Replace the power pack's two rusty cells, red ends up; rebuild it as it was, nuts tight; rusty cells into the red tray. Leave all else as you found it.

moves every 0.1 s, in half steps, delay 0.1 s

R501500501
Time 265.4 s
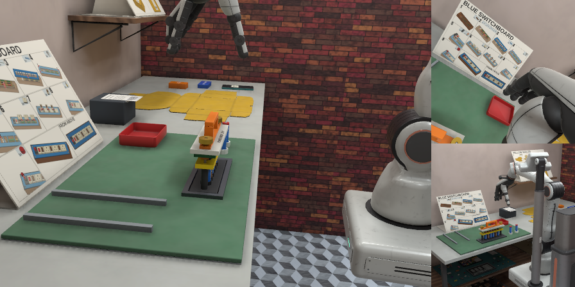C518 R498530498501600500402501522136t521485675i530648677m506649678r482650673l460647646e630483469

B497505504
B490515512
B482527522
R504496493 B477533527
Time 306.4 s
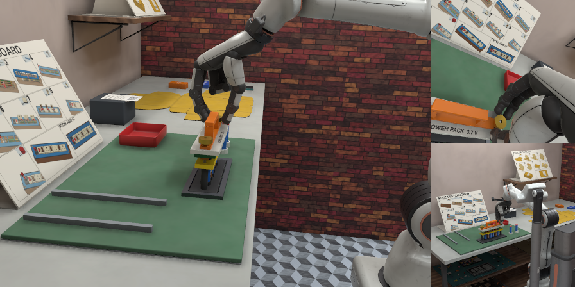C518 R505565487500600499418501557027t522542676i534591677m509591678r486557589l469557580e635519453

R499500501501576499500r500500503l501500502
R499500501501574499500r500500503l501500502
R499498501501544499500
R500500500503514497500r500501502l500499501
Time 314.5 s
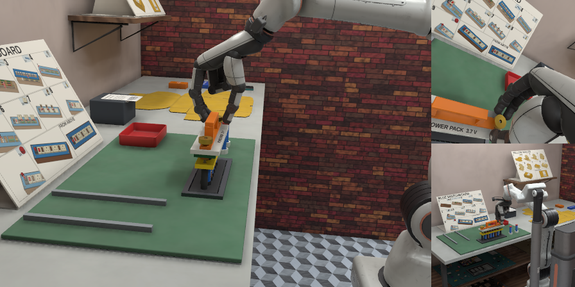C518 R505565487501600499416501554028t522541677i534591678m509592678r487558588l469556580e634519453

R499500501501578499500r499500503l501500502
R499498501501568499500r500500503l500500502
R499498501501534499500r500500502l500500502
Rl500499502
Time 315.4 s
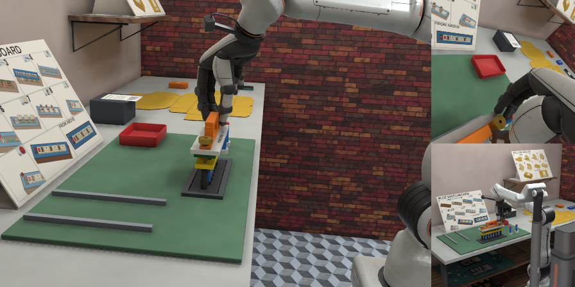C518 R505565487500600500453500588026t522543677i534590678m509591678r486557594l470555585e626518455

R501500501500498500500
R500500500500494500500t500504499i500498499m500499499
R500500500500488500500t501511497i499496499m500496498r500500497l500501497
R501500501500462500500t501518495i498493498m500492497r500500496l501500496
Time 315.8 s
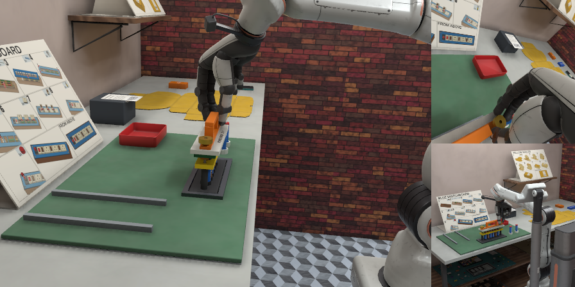C518 R504565487501600500446501584019t522547676i534586677m509588677r486557592l470556583e627518455

R501498501500434500500t501519494i498492498m500491497r500500496l501501496
R503498500500428500500t501518494r500500496l501501496
R501498501500434503500t501515495i499494498m500493497r500500496
R501498501500436503500t500513496i499495498r500501496l501501497
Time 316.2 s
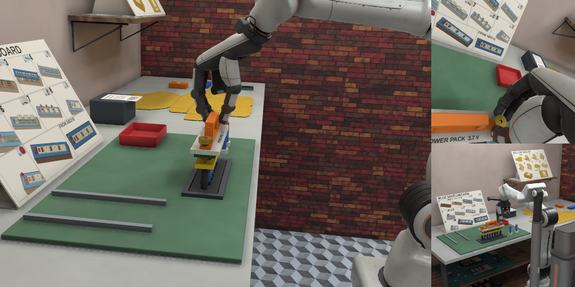C518 R505565487502600501414502551017t522548676i533586677m509587677r486557587l470557578e634519453

R501498501499438501500t500512496m500494497r500501496l500501497
R501498501499440501500m499494498r500501496l500501497
R501498501497440503500t500513496r500501496l500501497
R501496501497440503500t500516495i500494498m500493497l500501497
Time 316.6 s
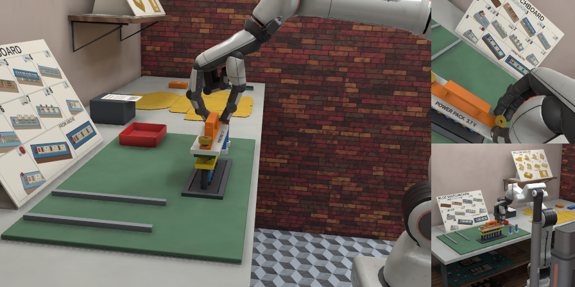C518 R505565487501600501400501506018t522547676i533586677m508587677r486558582l470558575e632518451

R500496503499438501500r499501497
R500498500499434501500t500517495i499493498m500492497r499502498l500501499
R500498500497436500500
R500496500497454500500r500502499
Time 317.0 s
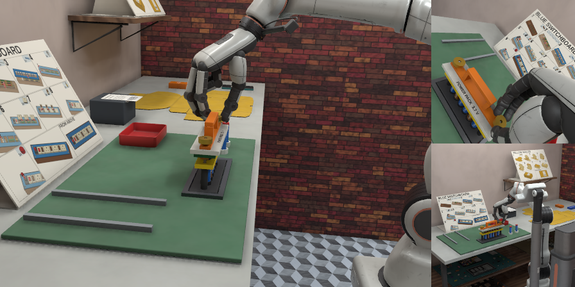C518 R505565487500600501409500459017t522548676i533585677m509587677r486560580l469559573e622518455

R500496500499478499500
Rt500515495i499494498m500493497
R501498499t500512497i499495499m500494498
hold
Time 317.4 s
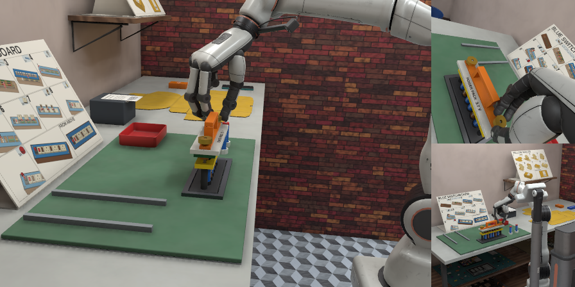C518 R505565487500600501413501451018t522547676i533586677m509587677r486561579l469560572e619518457

R501498499500502500500t500506498i500498499m500497499
R500498500500508500500t500501500i500500499m500501500
R500498500500524500500t500499500i500501500
R501498499500548500500i500502500m500502500
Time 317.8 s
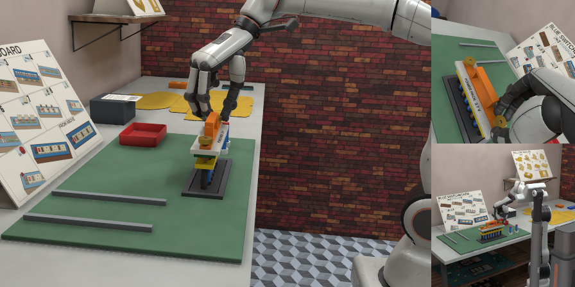C518 R505565487501600501407501463021t521545677i534587677m509588678r486561579l469560572e621518456

R501498499500562500500t500499499i500503500m500502500
R501498499500564503500m500502500
R500498500501562501500t501499499
R503498500501560501500
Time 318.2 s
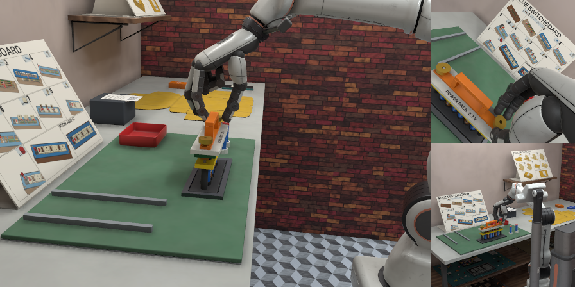C518 R505565487501600500400501504025t521544676i534589677m509590678r486561579l469560572e631518451

R501500499501560501500
R501500499503560500500t500499501r500499502l500499502
R500500500501562499500i500501501l500500504
R499498501501562499500t499498501m500501500r500497508l501497506
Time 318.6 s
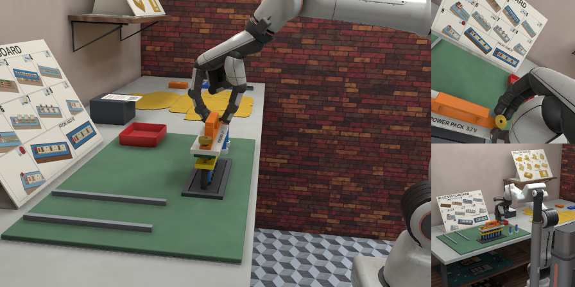C518 R505565487501600499413501549026t522543676i534590677m509591678r486560581l469559574e635519452

R499498501501570499500i500501500r500498507l501499504
R500500500501578499500i500501500r500499504l501497507
R500500500501570499500r500500503
R499500501503538497500r500500503
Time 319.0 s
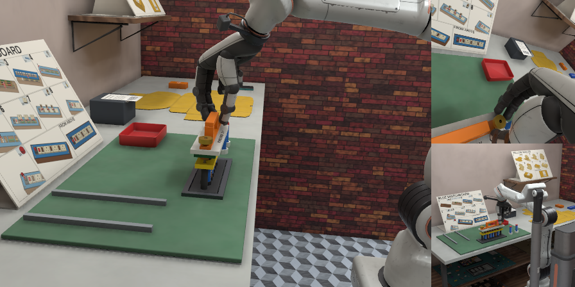C518 R505564487499600499450501586028t521542677i534591678m509592678r486558588l469556582e628518455

Rl501500502
Rr500500503
R503500500500500500500r500500503
hold
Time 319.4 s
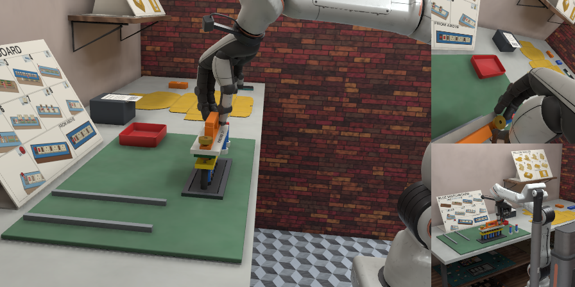C518 R505565487500600500454500589028t521542677i534591678m509592678r486558592l470555584e626518455

Rr500499502
Rt500505500i500496500m500496500
R500498500500498500500
R501498501500494500500i500496500m500495500
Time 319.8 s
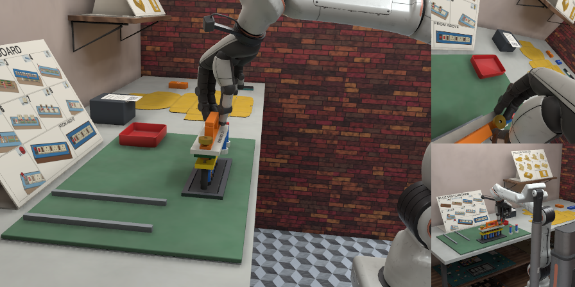C518 R505565487500600500453500588021t521545677i534588678m509589678r486557594l470556584e626518455

R501498501500494500500t501505498m500498499r500501499
R501498501500480500500t501511497i499496499m500496498r500500496l500500496
R501500501500450500500t501513496i499495498m500495497l501500496
R501498501500428500500t501513496i499494498m500494498r500500496l501501496
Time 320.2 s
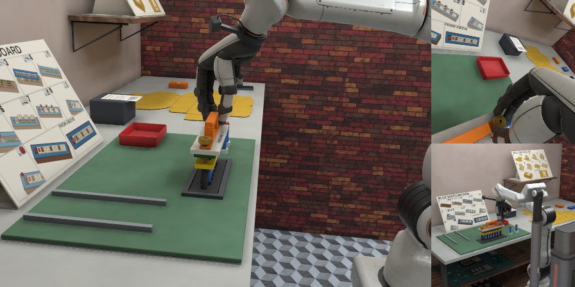C518 R505565487501600500437501577018t522547676i533586678m509587677r486557591l470556581e630518454

R501498501499426501500t501515496m500494498r500500496l501501496
R501498501499434501500t501517495i499493498m500492497r500500496
R501498501500436503500r499501496l500501497
R501498501500438503500t500516495r499501496l500501497
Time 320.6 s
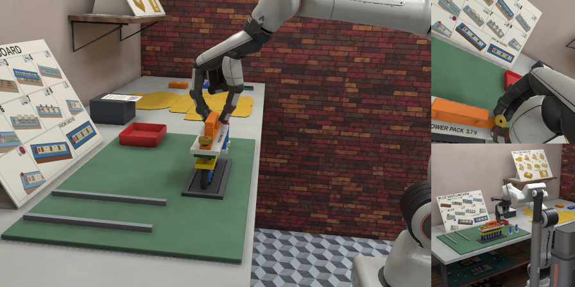C518 R505565487502600501406502534017t522548676i534586677m509587677r486557586l470557577e634519452

R501498501497440503500r500501496l500501497
R501496501497440503500t500514496i499494498r500501496l500501497
R500496500499438501500m499493497
R500498500500436500500t500513496r499502498l500501498
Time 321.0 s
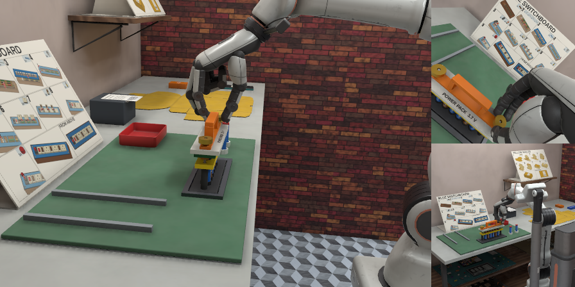C518 R505565487501600501401501489018t522547676i534586677m509587677r486558581l469558573e629518452

R500498500497434500500i499495499m500494498l500501499
R500498500497442500500r499502499
R500498500499468499500t500513497r500502499
R501498499499490499500t500512497
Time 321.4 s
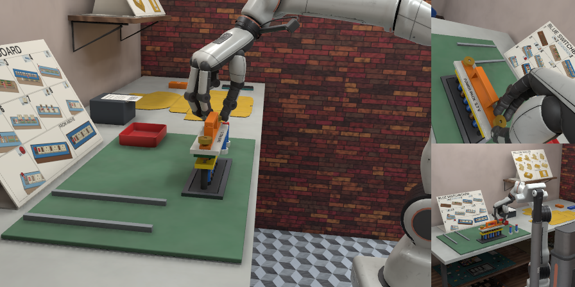C518 R505565487500600501413500451018t521547676i534586678m509588678r486560580l469559572e620518456

R501498499t500511497i499496498
Rt500509497m500496498
Rt500506498i500498499m500497499
R501498499500504500500t500502500i500499501m500499500
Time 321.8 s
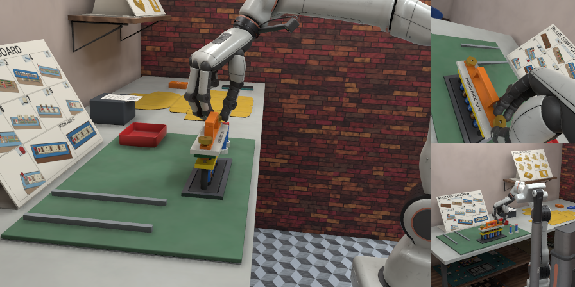C518 R505565487500600501413501451019t521546676i534585677m509587677r486561580l469559572e619518457

R501498499500516500500t500499500i500501500m500501500
R501498499500540500500t500499500i500502500m500502500
R501498499500558500500t500499500i500503500m500502500
R503498500500564500500t500498500i500503500m500503500
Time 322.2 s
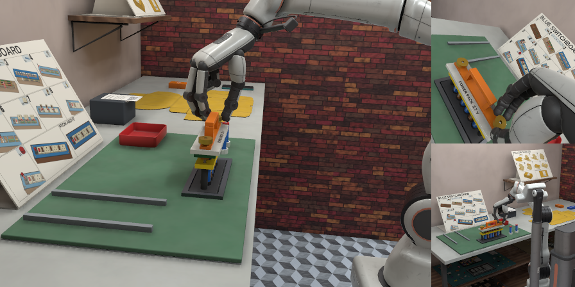C518 R505565487501600500402501482023t521544677i534588678m509590678r486561580l469559572e626518453

R500498500501564501500i500503500
R500500500501562501500t501498500m500501500r500500501l500500501
R501500499501562501500i500502500r500500504l500500504
R503498500503562500500r500499506l501497507
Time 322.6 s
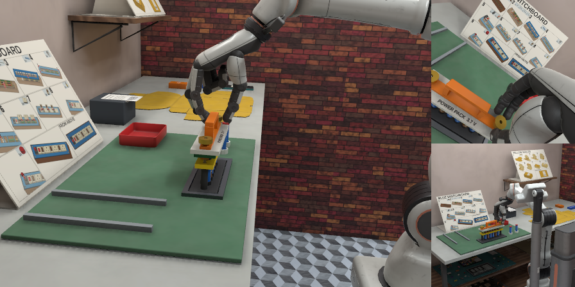C518 R505565487501600499403501524027t521542677i534591678m509591678r486561581l468559574e634519451

R501498501503562500500t500499500r500495506l501498504
R499498501503560500500r500497506l501497506
R500500500501566499500r499501505l501499506
R500500500501576499500r500501505l501499505
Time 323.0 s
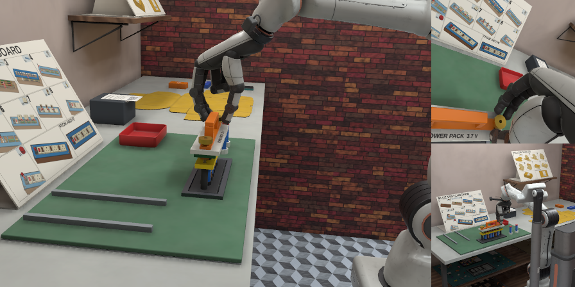C518 R505564487500600499425501566028t521542677i534591678m509591678r486558590l469556582e634518453

R499500501501576499500r500500503
R499498501501548499500r500499502
R499500501503516497500r500499502l500500501
R501500501
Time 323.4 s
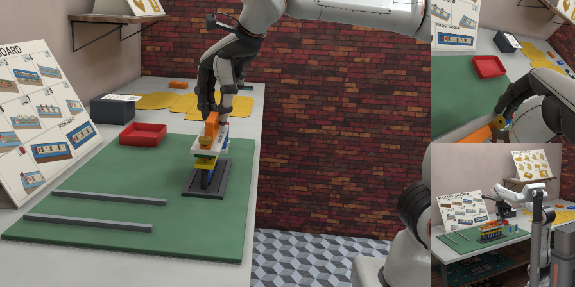C518 R505564487500600500454500589028t521541677i534591678m509591678r486557594l470556585e627518455

hold
hold
hold
R501500501499498501500t500505500i500496500m500495500
R501500501499496501500
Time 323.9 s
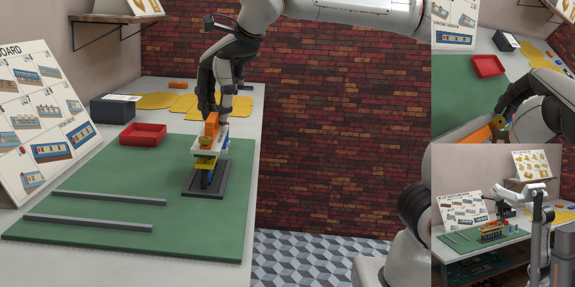C518 R505565487500600500453500588024t521544677i534589678m509589678r486557594l469556585e626518455

R501498501500494500500i500496500
R500498500500488500500t500503499i499500500m500499499r500500499l501500499
R501500499500460500500t501509497i499498499m500496498r500501496l501500497
R503500500500430500500t501515495i499495498m499493497r500500496l501501496
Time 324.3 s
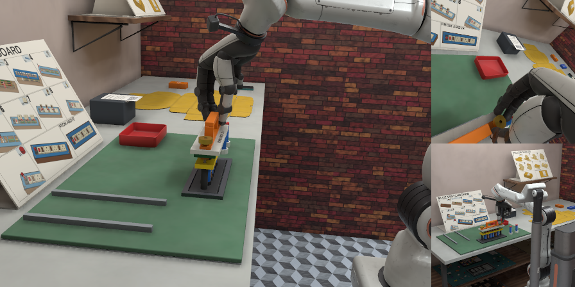C518 R505565487501600500435501576019t522547676i533587677m509588678r486557591l470556583e630518455

R503498503499426501500t501517495i499493498m499492497r500500496l501501496
R501498501499432501500t500516495m499491496r500500496l501501496
R501496501500436503500t500516495i499493498r500500496
R501496501500438503500t500517495m500491497r500501496l500501497
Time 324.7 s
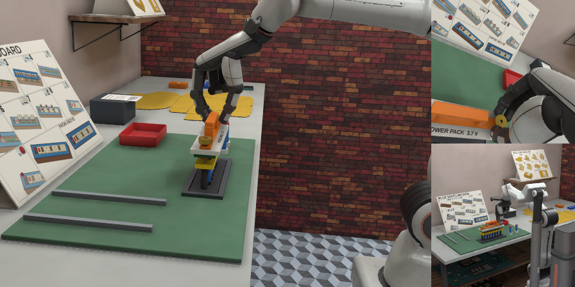C518 R505565487502600500406502533018t523548676i533586677m508587677r486557587l470557578e634519452

R501496501499438501500t499517495r500501496l500501497
R501496501497438503500
R501496501497438503500r499501496l500501497
R500496500499436501500t499516495l500501497
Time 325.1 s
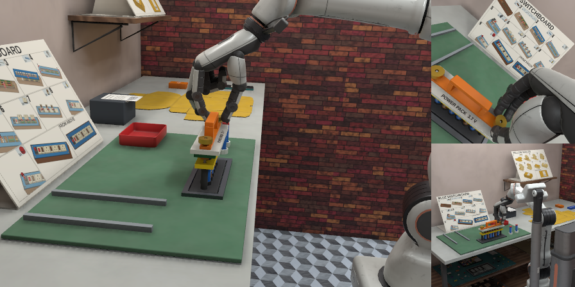C518 R505565487501600501401501486018t522548676i533586677m508587678r486558582l469558574e630518452

R499496501499434501500t499515495i499494498r499501497
R500496500497436500500t499514496i499495499m500492497r500502498l500501498
R500496500499458499500t499513496
Rr500502499
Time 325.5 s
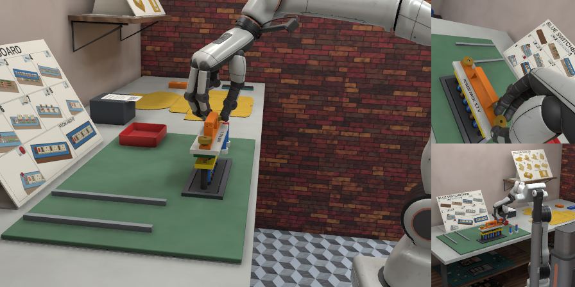C518 R505565487500600501413501452018t522547676i533586678m509587678r486560580l469560572e620518457

Rt499512497
Ri500496499m500493497
Rt499509498i500497499m500495498
R500496500499504501500t500504499i500499500m500498499
R501498499500510500500t500500499i500501500m500501500
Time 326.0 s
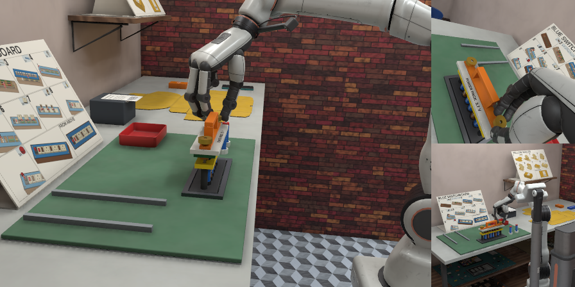C518 R505565487501600500413501451019t522546677i533586678m509587678r486561579l469560572e619518457

R503498500500530500500t500499499i500502500m500501500
R501498499500554500500t500499500i500502500m500502500
R501498499500564500500t500499500i500503500m500503500
R501498499501564501500t500498500
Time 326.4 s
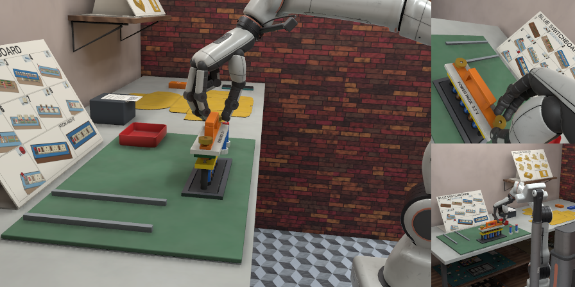C518 R505564487502600500402502479023t522544676i533588678m509589678r486561579l469560572e627518453

R501500501501562501500
R503500500501562501500
R501500499503562500500i500501500r500499502l500499502
R500498500503560500500t500499500r500497509l501497508
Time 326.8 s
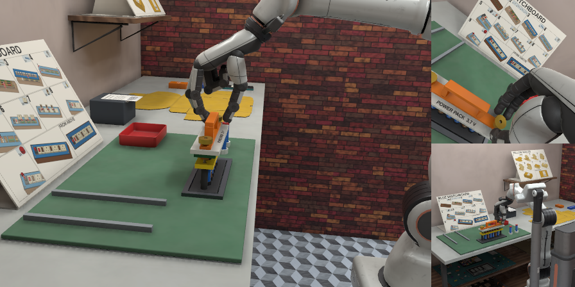C518 R505565487501600499405501531027t521543676i533590678m509591678r486560580l469560572e634519451

R500500500503562500500r500498507l501498505
R500500500501566499500r500499504l501498507
R500500500501574499500r500500503l501499506
R499500501501580499500i500501501
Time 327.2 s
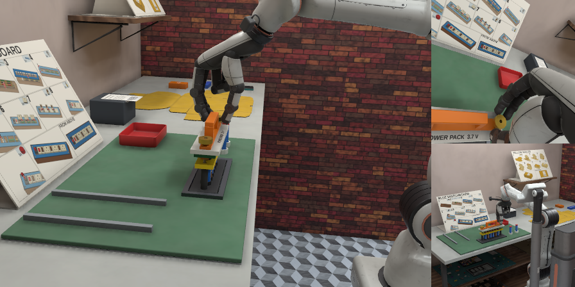C518 R505564487500600499433501574028t521542676i533591678m509591678r486558588l469556581e632518454

R499500501501556499500r500500503
R500500500501524499500r500500503l500499501
R501500501r500500503
Rr500500503
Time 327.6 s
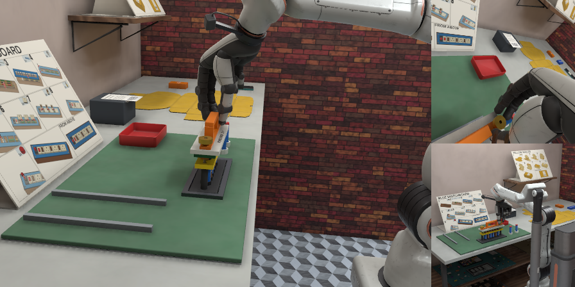C518 R505564487499600499454500589028t521542676i533592679m509591678r486558591l469555584e627518455

Rr500499502
hold
Rt500502501i500494500m500496500
R501500501501498499500t500503501m500495500
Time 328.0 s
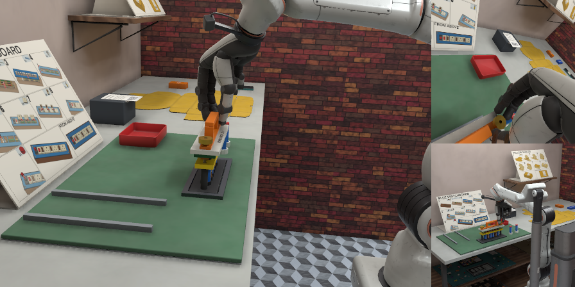C518 R505564487500600500454500589027t521542676i533590679m509590678r486557594l469555584e626518455

R501500501501496499500t500504500i500496499
R500500500500494500500i500497499m500498499
R501498499500482500500t500508497i500495498m500496498r500501497l501501498
R503498500500452500500t501512496i499493498m500494497r500500496l501501496
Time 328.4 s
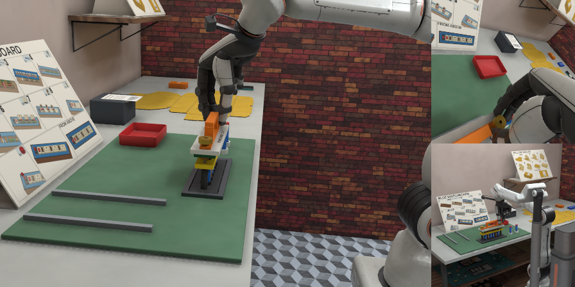C518 R505565487501600500447500585020t522545676i534586678m509587678r486557593l469555584e628518455

R503498500500428500500t501512497i499493498r500500496
R503498500499426501500t501514496i499492498m500493497r500500496l501501496
R501498501499434501500t501515496m499492497r500500496l501501497
R503498503499438501500t501514496r500500496l501501497
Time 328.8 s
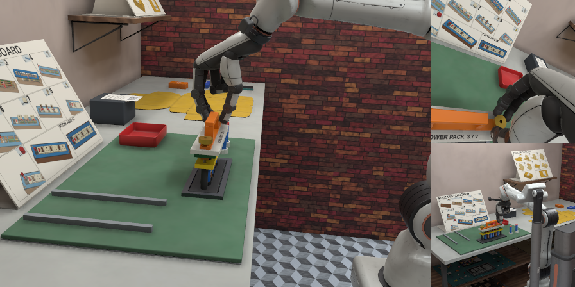C518 R505565487502600501412502547018t521546676i534584678m509587677r486557587l470557578e634519452

R504498501497440503500t502513497i498493498r500501496l500501497
R503496500499438504500t502511497i498494498m500494498r499501496l500501497
R501496501500438503500t502510497r499501496l500501497
R501496501499438501500t502509497i499495498m500495498r499501497l500501497
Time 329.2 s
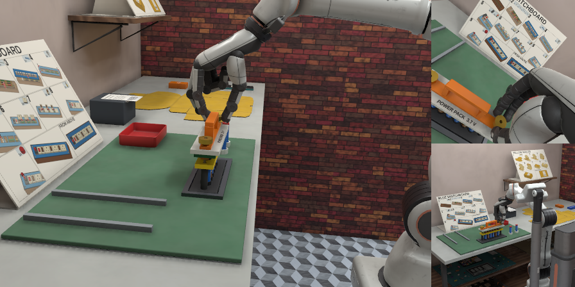C518 R505564487501600502400501501018t521546676i533585678m509587678r486558583l470558575e631518451

R501498501497438500500t501508498r500501497
R501498501497434500500t501509498r500502498
R500498503497440500500t501512497i499494498m500494498l500501499
R499498501497464500500t502513497r499502499
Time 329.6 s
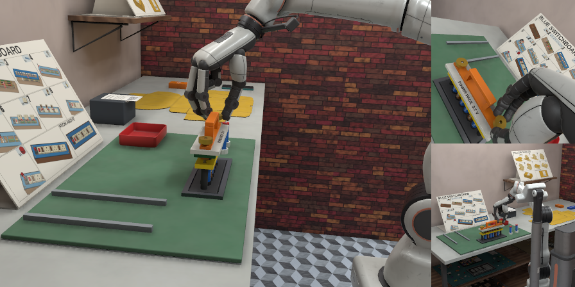C518 R505564487500600501410500456018t521546676i533584678m509586677r486560580l469559572e621518456

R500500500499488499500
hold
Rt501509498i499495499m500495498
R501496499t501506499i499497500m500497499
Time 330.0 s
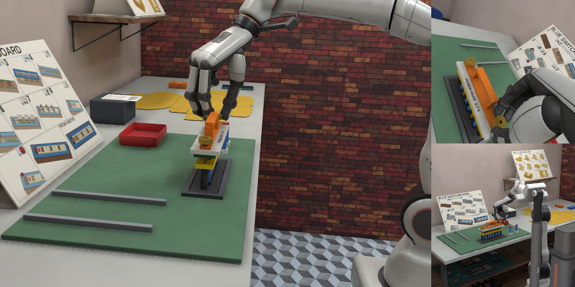C518 R505564487500600501413501451018t521545676i534585678m509586678r485561579l469560572e619518457

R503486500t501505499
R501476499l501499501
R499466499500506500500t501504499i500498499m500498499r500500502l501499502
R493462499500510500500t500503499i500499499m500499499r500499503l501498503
